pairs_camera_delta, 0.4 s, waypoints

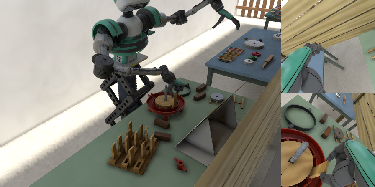R 208 3 1483, 5 84 54, 74 -39 54, 15, tips 14 26 124, 15 68 125, 6 45 63, -10 43 56, -22 42 51. L 574 -435 1656, 3 85 52, -95 -14 28, 96, tips 15 32 111, 21 -125 111, 4 -125 113, -12 -126 108, -30 -122 88. Base. Camera 1695, -3 -86 -52

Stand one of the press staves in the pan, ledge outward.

R: position x=+0 y=+1 z=+0 grip=+8 thumb thumb_x=+0 thumb_y=-7 thumb_z=+0 index index_x=+0 index_y=+6 index_z=+0 middle middle_x=+0 middle_y=+0 middle_z=+2 ring ring_x=+0 ring_y=-1 ring_z=+0 little little_x=+1 little_y=+0 little_z=+0 | L: position x=+0 y=+0 z=+0 thumb thumb_x=+0 thumb_y=+0 thumb_z=+0 index index_x=+0 index_y=+0 index_z=+0 middle middle_x=+0 middle_y=+0 middle_z=-1 ring ring_x=+0 ring_y=-1 ring_z=+0 little little_x=+0 little_y=+0 little_z=+0 | base forward=+0 left=+0 turn_left=+0.0
